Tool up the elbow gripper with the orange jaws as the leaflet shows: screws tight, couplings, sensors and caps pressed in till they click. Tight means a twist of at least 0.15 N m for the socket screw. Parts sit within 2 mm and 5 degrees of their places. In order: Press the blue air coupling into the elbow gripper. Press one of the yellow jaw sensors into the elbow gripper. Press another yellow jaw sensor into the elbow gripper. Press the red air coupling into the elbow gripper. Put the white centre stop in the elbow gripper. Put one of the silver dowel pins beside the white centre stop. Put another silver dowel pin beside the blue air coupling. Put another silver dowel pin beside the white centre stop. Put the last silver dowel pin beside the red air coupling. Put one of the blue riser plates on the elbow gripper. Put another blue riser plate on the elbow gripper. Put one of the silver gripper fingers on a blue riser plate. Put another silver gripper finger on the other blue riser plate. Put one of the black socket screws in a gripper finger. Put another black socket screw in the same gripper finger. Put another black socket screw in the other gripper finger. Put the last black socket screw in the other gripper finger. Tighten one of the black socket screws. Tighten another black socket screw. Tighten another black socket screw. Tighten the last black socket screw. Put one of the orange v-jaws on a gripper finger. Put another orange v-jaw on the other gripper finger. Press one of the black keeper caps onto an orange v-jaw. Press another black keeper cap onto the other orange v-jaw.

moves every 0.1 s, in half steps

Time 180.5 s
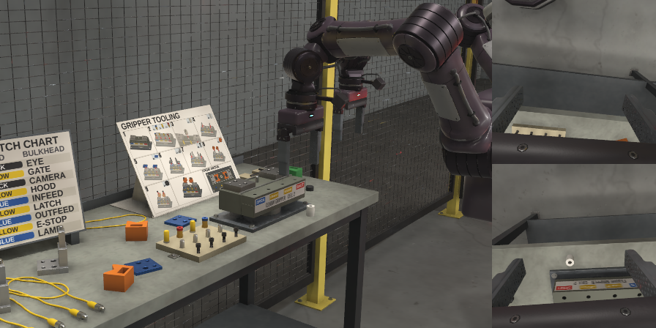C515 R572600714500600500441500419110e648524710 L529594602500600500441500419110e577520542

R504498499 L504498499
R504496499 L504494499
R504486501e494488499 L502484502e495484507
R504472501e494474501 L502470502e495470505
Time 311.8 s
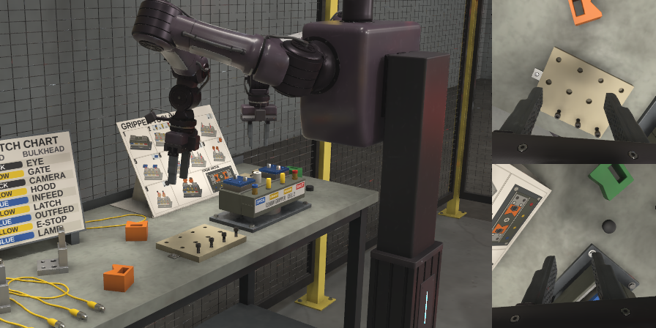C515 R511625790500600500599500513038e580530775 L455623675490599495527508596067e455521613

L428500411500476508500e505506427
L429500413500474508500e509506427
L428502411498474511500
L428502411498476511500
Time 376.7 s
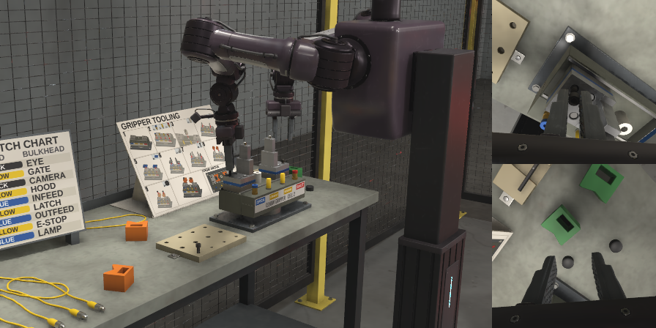C515 R532626812500600500599500513038e601530797 L490628724509600499514500599011e476531656

L502508498
L502508498
L502508498
L502508498
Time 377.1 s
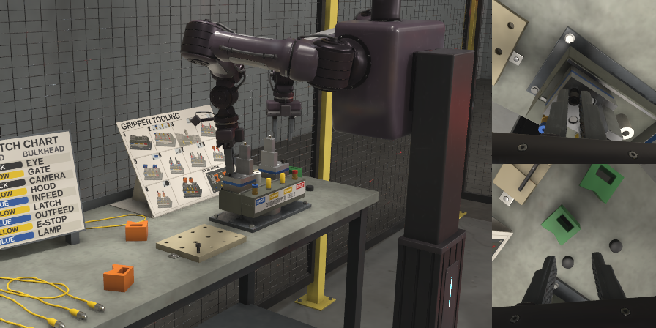C515 R532626812500600500599500513038e601530797 L490630724509600499514500599011e476533656

L502510498
L502510498
L502506498
hold
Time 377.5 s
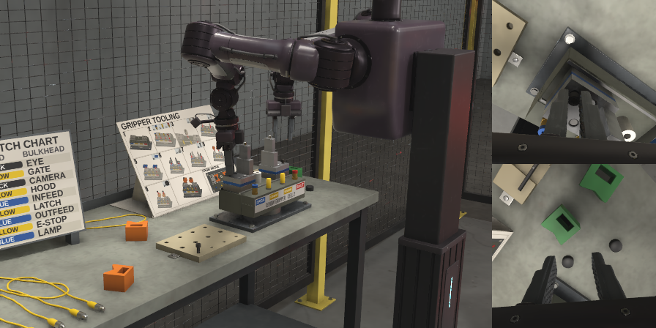C515 R532625811500600500599500513038e601529797 L490631724509600499514500599011e476533656

hold
L500500498
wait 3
L502498498
hold
hold
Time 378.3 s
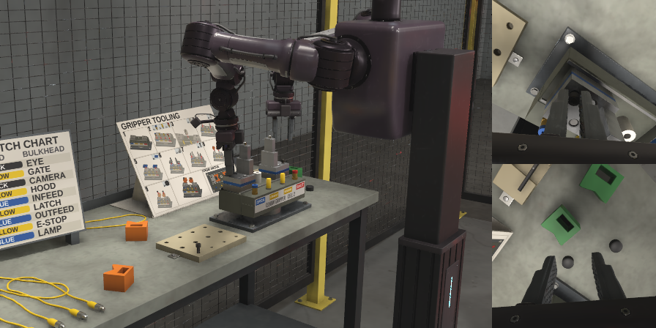C515 R532626812500600500599500513038e601530797 L490631724509600499514500599011e476533656

hold
L502498498500500500510
L502498498500500500508
hold
hold
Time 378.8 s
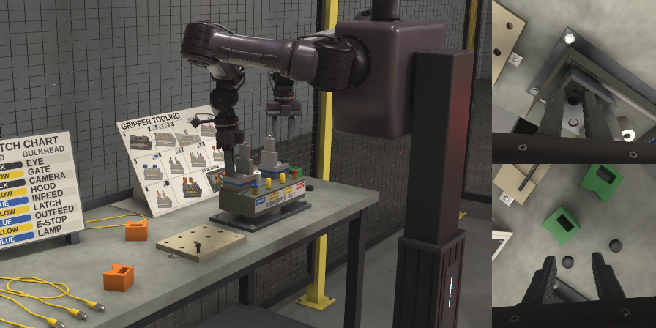C515 R532625812500600500599500513038e601530797 L490631724509600499514500599021e476533656

hold
hold
L499496496500500500508
L500484498
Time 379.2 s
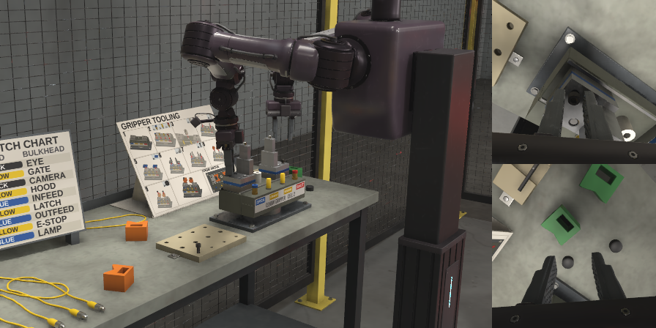C515 R532626812500600500599500513038e601530797 L490630724509600499514500599019e476533656

L500472492
L496472472500502500500
L489476449500504500500
L481488420500506500500
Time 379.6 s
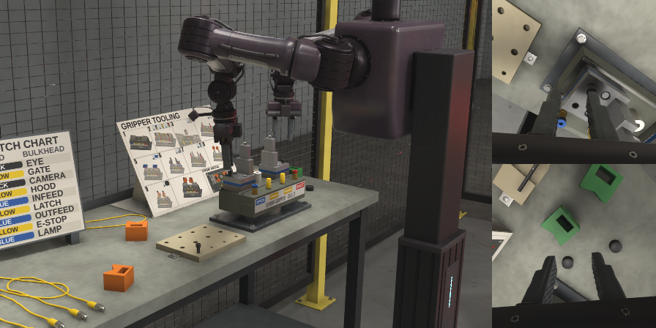C515 R532626812500600500599500513038e601530797 L489625717509600498516500599027e475530650

L472500397500508500500
L470508386500510500500
L471514381500512500500e505502395
L471516381500514500500e513504397
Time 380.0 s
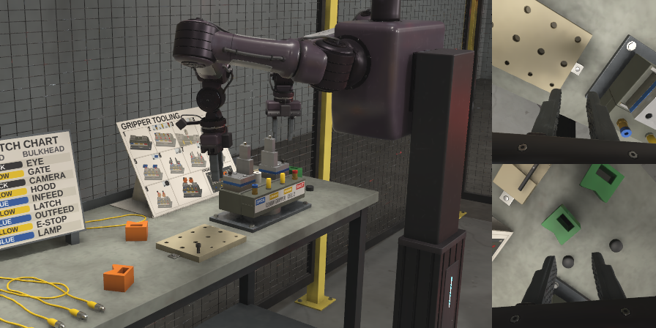C515 R532626811500600500599500513038e601530797 L482627691508600498524500597027e474531627

L472520383500514500500e520512402
L472524383500514500500
L472530385500514500500
L474538393498512500500
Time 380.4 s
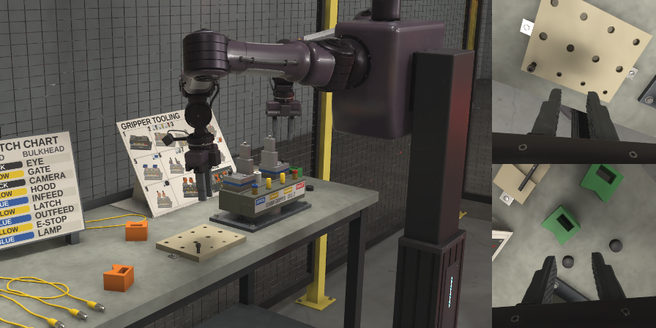C515 R532625811500600500599500513038e601530797 L476632669508600498534499594027e481535603

L478544406498510500500
L483546428
L489546449500504500500
L494540473e503520493
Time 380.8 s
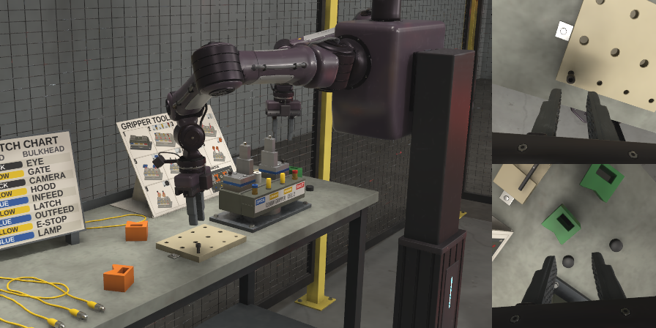C515 R532625811500600500599500513038e600530797 L471644652509600497539499592027e487540592

L500530490e496518503
L502514498498500502500e493508508
L502502500
hold
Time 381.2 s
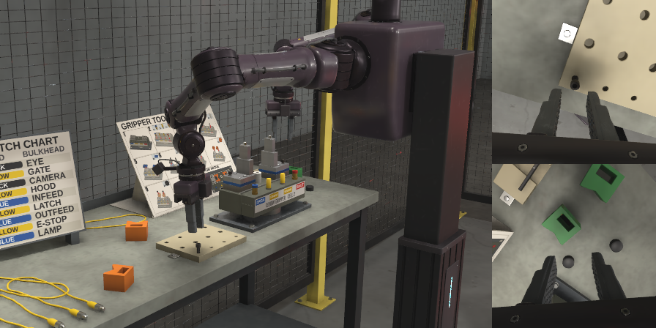C515 R532625811500600500599500513038e601530797 L471647651508600496539500592027e487542592

hold
L504512501
L506528501
L506538499
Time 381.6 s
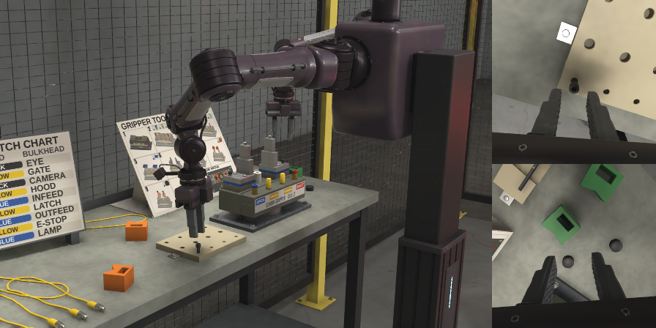C515 R532625811500600500599500513038e601530797 L472651651508600496539500592027e486543593

Re494500499 L506538499e492518512
L506532499
L505522497
L504510499
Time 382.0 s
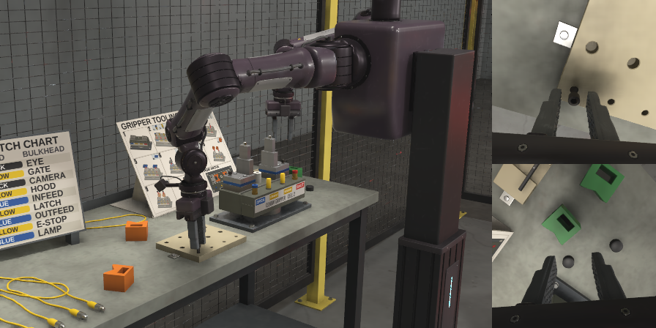C515 R532625811500600500599500513038e601530797 L472658651508600496539500592027e485546595

hold
L502498500
L502498500502500500472
hold
hold
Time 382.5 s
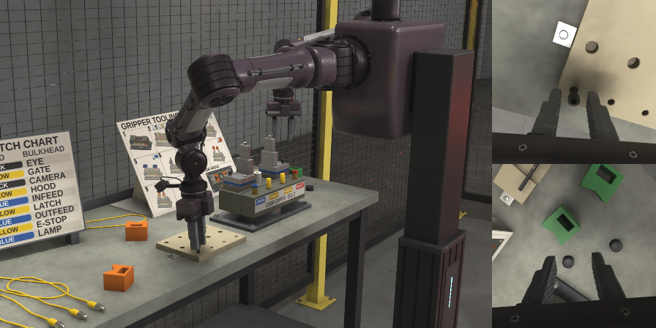C515 R532625811500600500599500513038e601530797 L472658651508600497539499592023e485546595

hold
hold
hold
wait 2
R500496482500498500482 L502478500
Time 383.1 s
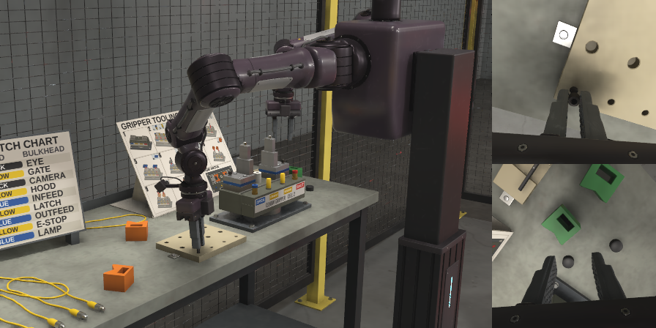C515 R532625811500600500599500513038e601530797 L472658651508600497539499592012e485546595

R496492460500494500500 L502456502500496500500
R491488438498486498500 L507440513498482502500
R488486421496478499500 L514432528498466502500
R484486405495470497500 L520434547498452502500
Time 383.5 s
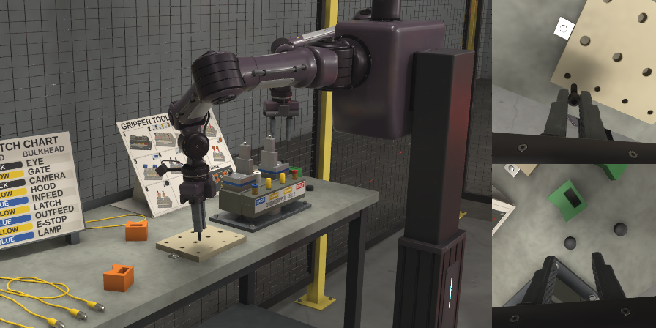C515 R530623799501600498597500523038e599529797 L473646654507600498526500597012e487544592

R483486397493464497500 L523444561498442502500
R481486400493464497500e460486484 L526454566498436502500
R485488407493468497500e457486482 L526460568498434502500e471486547
R487494417494476499500e462494483 L526466568500432502500e470484553
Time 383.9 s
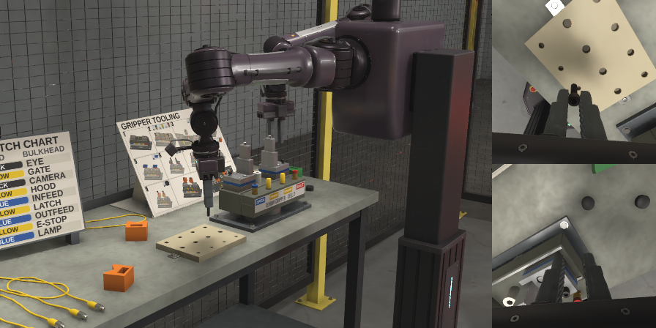C515 R525621777504600495588499548020e591526793 L478635668505600500479501598012e482542599

R490500431496484501500 L528470568500430502500
R494504452498490500500 L530472567500428502500
R498508472 L529474570502428502500
R501508485498498500500 L529478572502430500500e477480568
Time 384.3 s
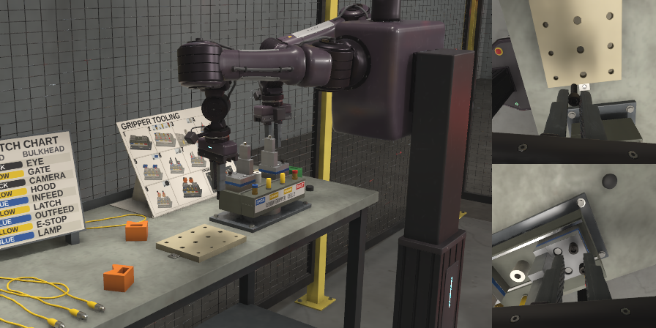C515 R523622765505600494583500555020e586526791 L484629684503600503431499573012e477540611

L529478572502430500500e480472570
L530476573504430499500e487466574
L532476573504432499500e489466576
L530478573504438499500e494468581
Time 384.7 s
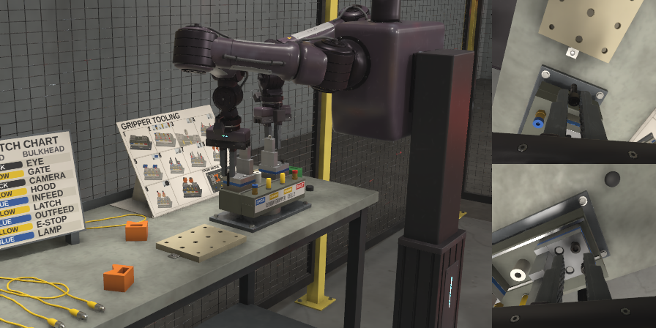C515 R523622765505600493583500556020e586526791 L490624700501600506404499528012e474533627

L529482572504444499500e498484578
L526484566502456500500e501496571
L522488557502468498500e502500559
L519496541502480498500
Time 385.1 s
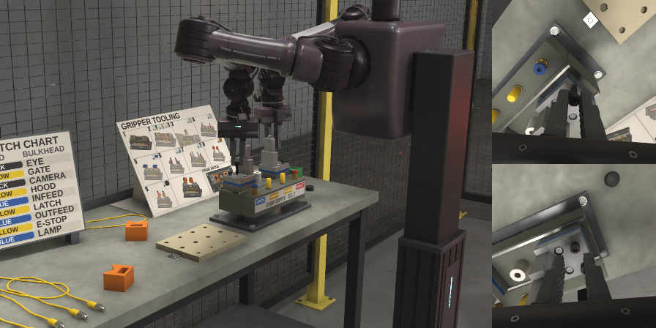C515 R523622765505600493583500556020e586526791 L496621715499600508400500494012e474530643

L514502528502490500500
L507504513
L502500502
hold
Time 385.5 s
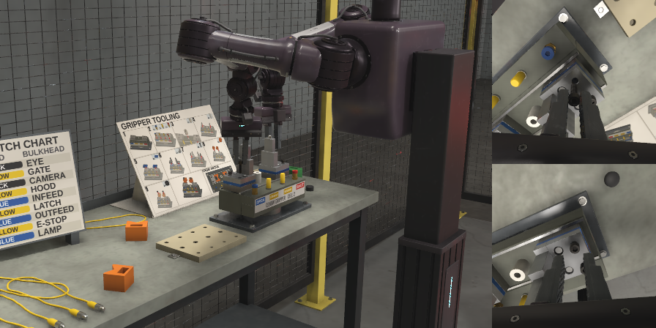C515 R523622765505600493583500556020e586526791 L497622719499600508401500489012e474531647

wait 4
R504500499
hold
R502498500
hold
hold
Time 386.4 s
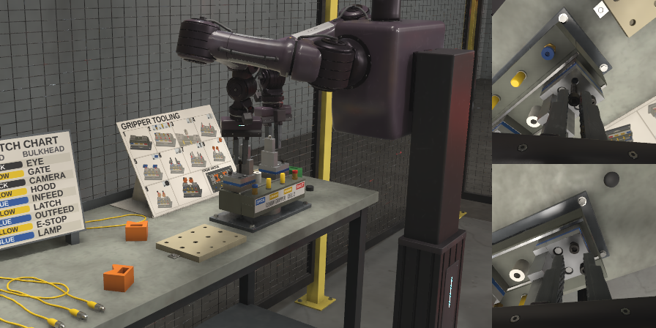C515 R523622765505600493583500555020e586526791 L497622719499600508401500489012e474531647

L502502498
L500506498
L500510498
L500510500
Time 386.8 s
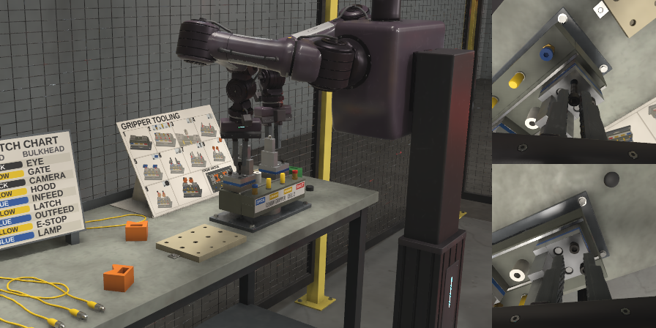C515 R523622765505600493583500556020e586526791 L497623719499600508401500489012e474532647

L502510500
L502508498
L502508498
L502510498
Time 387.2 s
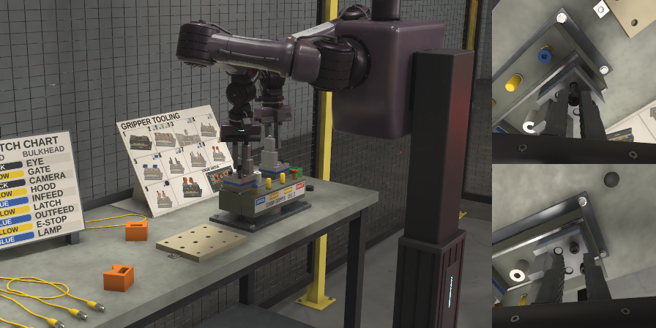C515 R523622765505600493583500556020e586526791 L497625719499600508401500489012e474533647

L504510497
L502510500
L502510500
L502508500
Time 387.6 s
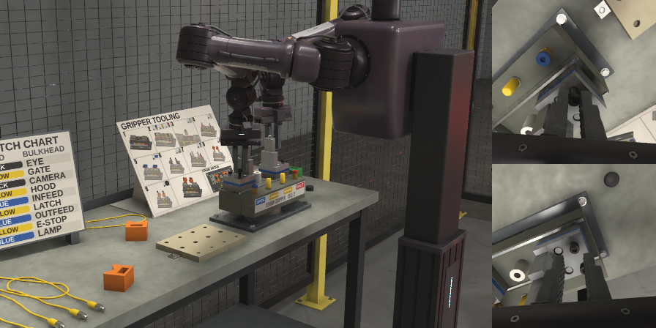C515 R523622765505600493583500556020e586526791 L497628719499600508401500489012e474535648

L502508498
L502510498
L502510498
L502510498
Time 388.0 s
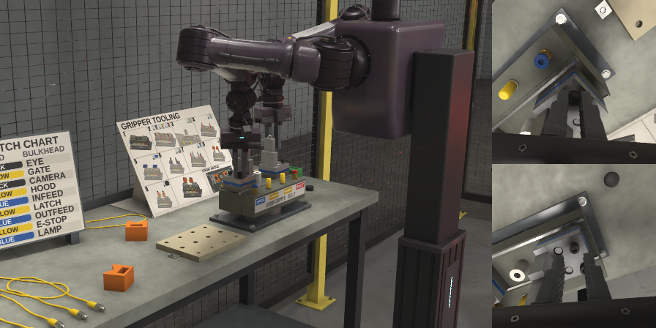C515 R523622765505600493583500556020e586526791 L497630719499600508401500489012e474536648

L500506498
L500504498
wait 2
L500500498
hold
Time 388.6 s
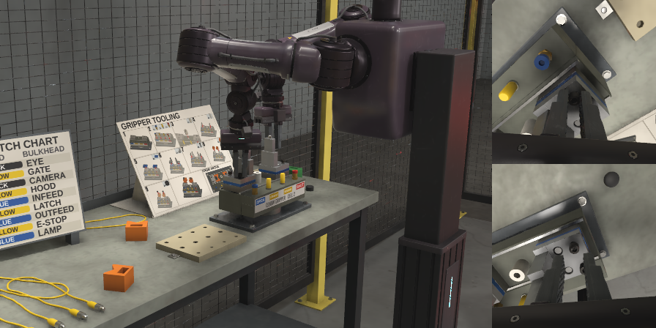C515 R523622765505600493583500556020e586526791 L497631719499600508401500489011e474536648

hold
hold
L502498498
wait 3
L502498498500500500510
L502498498500500500508
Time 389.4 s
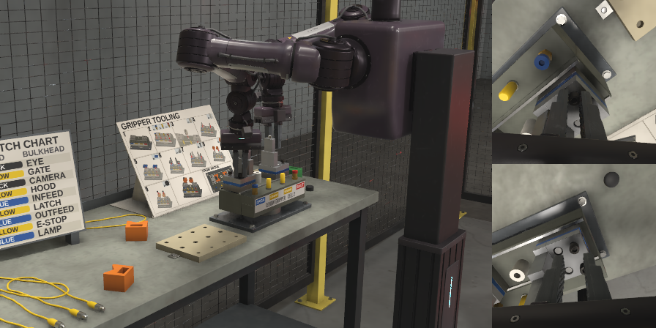C515 R523622765505600493583500556020e586526791 L497631719499600508401500489011e474536648

hold
hold
hold
hold
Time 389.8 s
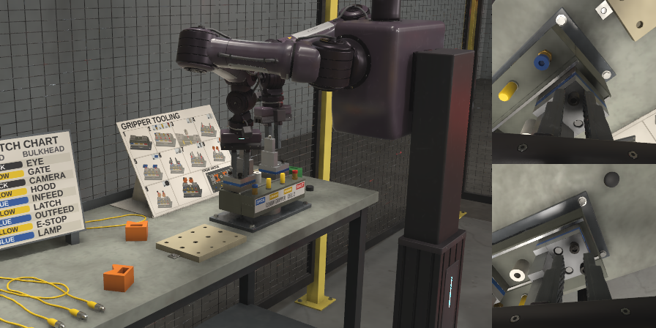C515 R523622765505600493583500556020e586526791 L497631719499600508401500489019e474536648

R502504500 L502500500500494500500
R502520500 L502498498500474500500
R500534500 L504496497500456500500
R500536500 L504496497500448500500
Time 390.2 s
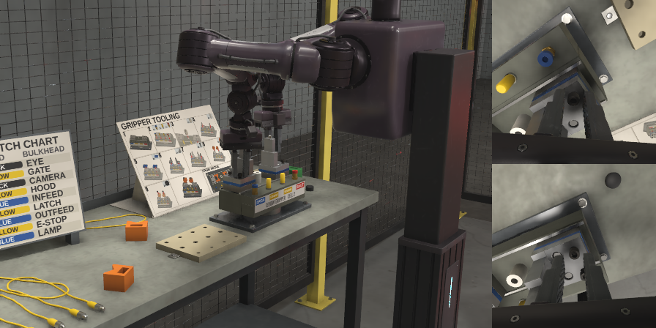C515 R523626765505600493583500556020e585529791 L497630718498600508404500471019e474537648

R502528500 L502498498500452500500
R504516499 L502498500500472502500
R502502498500500500500
R502498498 L502500498500498500500
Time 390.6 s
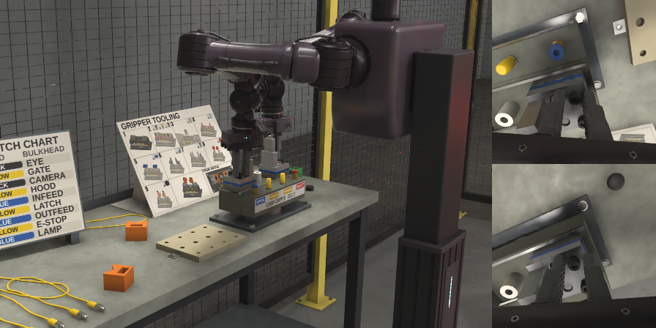C515 R523630766505600493583500555020e584531792 L497630719495600507413499450019e474538649

hold
R502498498500502500486 L502498498500502500487
R502498500500506500500 L502498498500506500500
R502498500500520500500 L502498498500520500500
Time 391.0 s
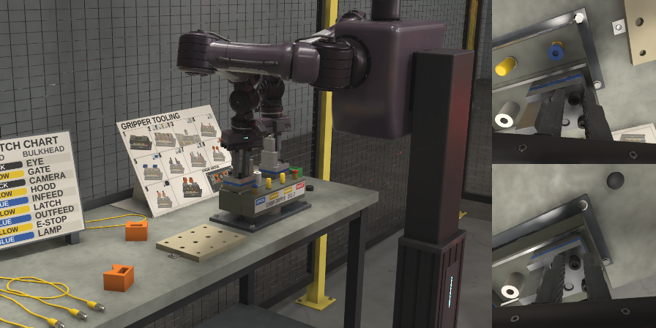C515 R523630766505600493584500554020e584531792 L497630718496600507413500452019e474538649

R502500498500560500500 L502500498500560500500e502484498
R502502498500596500500e519522512 L502500498500596500500
R501502496500612500500 L502502500500612500500
R499502496500616500500 L502502500500616500500
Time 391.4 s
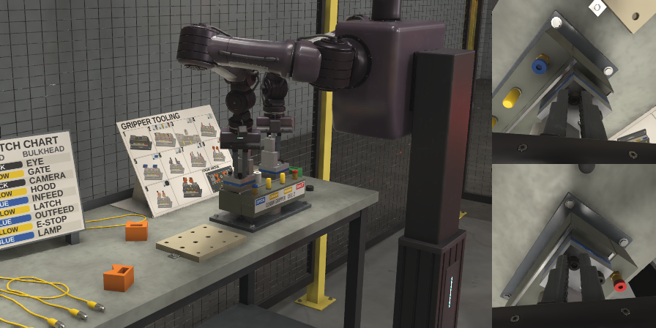C515 R523630766501600491600500504012e589535794 L497630718500600508400500502012e474534648

R499502496500614500500 L502502500500616500500
R499502496498616500500e514522507 L502502498500616500500e505480515
R497502496498616502500 L502502498500616500500
R497502496500602502510 L502502498500602500510
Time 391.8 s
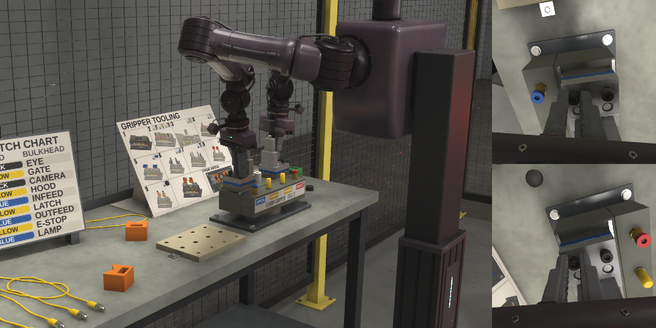C515 R523630766494600494566500425012e593540796 L497630718507600505439500579012e475530650

R498502498500556500508 L502502498500556500508
R498502498500500500500 L502502498500502500500
R498502498500442500500 L502500500500444500500e496510491
R502500498500402500500e491480498 L502498500500402500500
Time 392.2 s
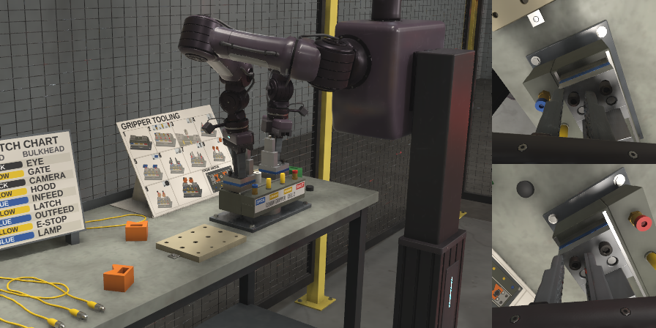C515 R523631766493600495554500416022e593541796 L497631719508600504452500588020e475530651

R502496498500388502500 L502498498500386500500
R502496498500384500500 L502498498500384502500e493524485
R504498497500384500500 L502498498500384502500
R502498498500384500500e470474486 L502498500500384500500e499518504
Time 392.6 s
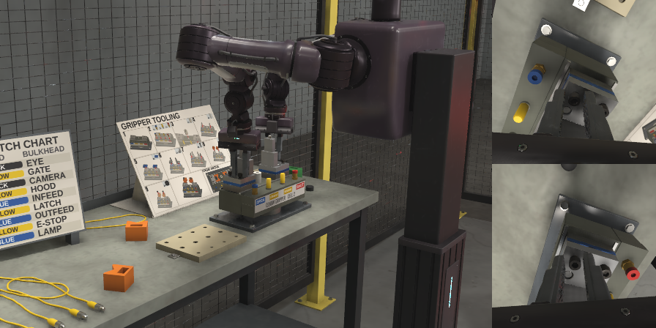C515 R523631766499600491599500487020e589536794 L497631718501600508402500519020e474535647

R502498498500384500500 L502500500500384500500
R502498500500398500487 L502500498500398500486
R504500499500444500500 L502498498502444500500
R502498500500500500500 L502498500500498500500
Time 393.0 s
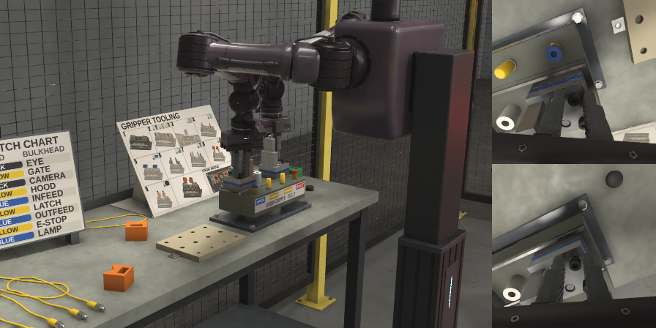C515 R523631766505600493586500552020e584532792 L497631718496600508411500454020e474539648

R504498497500558500500e509510506 L504500497500556500500e502486502
R502498498500598502500 L502500500500598500500
R501498496500612502500 L502498500500614500500
R499498496500616500500 L502498500500616500500e503480505
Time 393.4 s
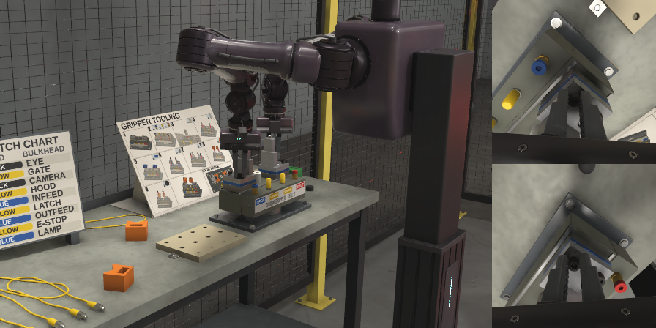C515 R523631766500600492600500493012e589536794 L497631718501600508401500513011e474536648

R499498496498616500500e516524507 L502496500502616500500
R499498496498614500500 L502496500502614500500
R497498496500614500500 L502496500500614500500e507476523
R498498498500604502510 L502496500500604500510
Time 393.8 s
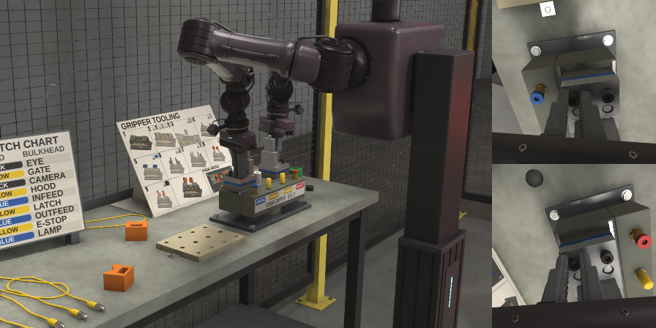C515 R523631766494600495558500419012e593540796 L497631718507600504447500585011e475530650

R498498498498558502508 L502496500502558500508
R498498498498500502500 L502496500502500500500
R500500498500442500500e489488494 L502496498500442500500
R502500498502402500500 L501500496500402500500
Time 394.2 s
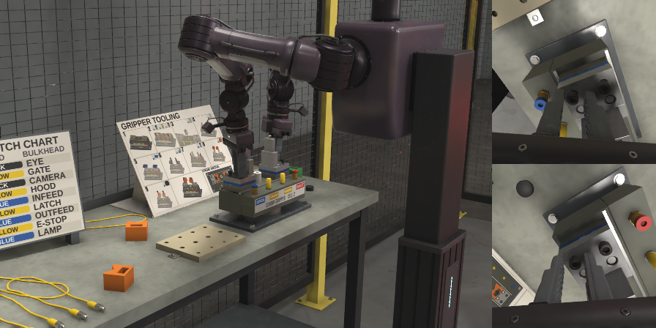C515 R523631766493600495553500415022e593541796 L497630719508600504452500588021e475530650

R501498496500386500500 L501500496500386500500e495522487
R502498498500386500500 L502500498500386500500
R502498500500384500500e473472487 L502498500500384500500
R504498499500384500500 L502500498498384500500
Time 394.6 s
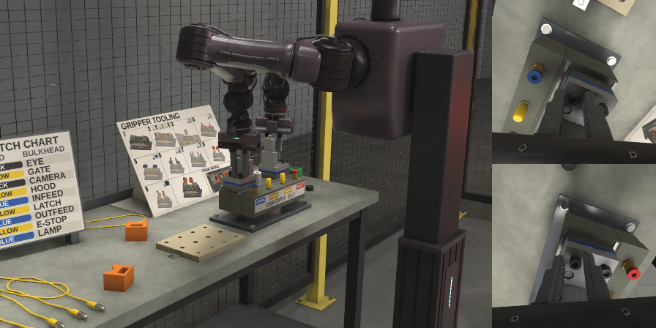C515 R523631765498600491597500476020e589536794 L497631718503600509405500530019e474535647

R502498498500384500500 L502500498498384500500e501516514
R502498500500398500486 L502500498500398500487
R502498500500444500500 L502498500502444500500
R504498497500500500500 L502498498500498500500
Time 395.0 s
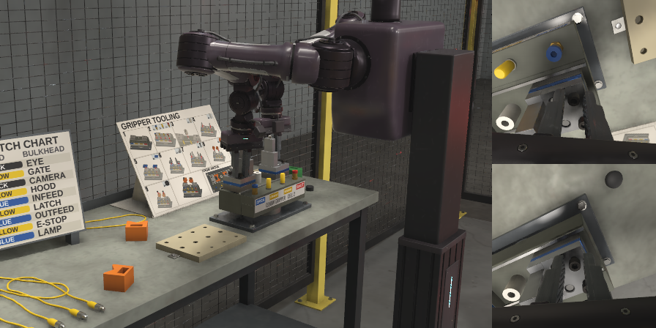C515 R523631766505600493585499553020e584531791 L497631718496600508412500452014e474538649

R502498498500558502500 L502498498500558500500
R502500500500598502500 L502498498500598500500e501482496
R500500498500614500500 L502498500500612500500
R500500498500616500500e519522510 L502498498500616500500
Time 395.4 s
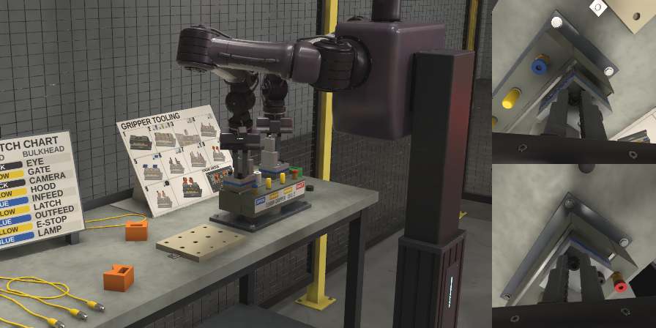C515 R523631766500600491600499493012e589536794 L497631718501600508401500513012e474535647

R500500498500614500500 L502498498500616500500
R500500498500614500500 L502498498500616502500
R500498498500616502500 L502498498502616502500e508476521
R498498498500604502510e504514499 L502498498500604500510
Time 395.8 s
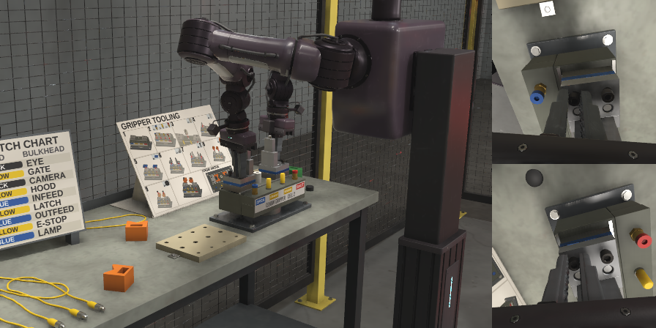C515 R523631766493600495558500418012e593541796 L497631718508600505447500585012e475530650

R498498498500558500509 L502498498500556500508
R498498498500500500500 L502498498502500500500
R498498498500442502500 L502498498502444500500
R502500498500402500500 L502498498500402500500
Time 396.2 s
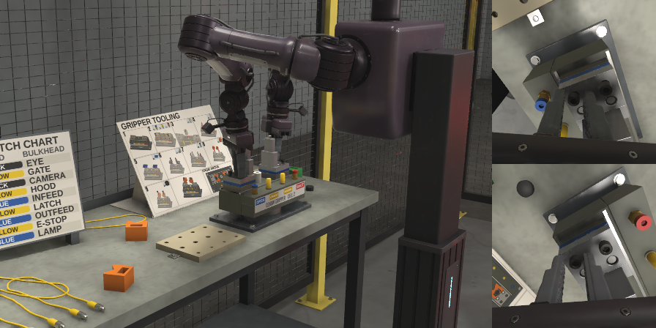C515 R522631766493600495553500415021e593541796 L497631718508600504452500588022e475530650

R504498497500388500500e482480492 L502498498498386500500e493526485
R504498497500384500500 L502498498500384500500
R504498499500384500500 L502500500500384502500e498520500
R502500500500384500500 L502500500500384500500
